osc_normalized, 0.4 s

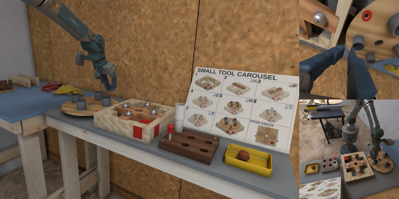R 741 132 961, 45 11 -89, -26 97 -1, 14. Camera 102 -562 1182, 79 55 -28, 58 -82 4

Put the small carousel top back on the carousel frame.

[-0.102, 0.396, -0.138, 0.005, -0.002, 0.094, -0.34]
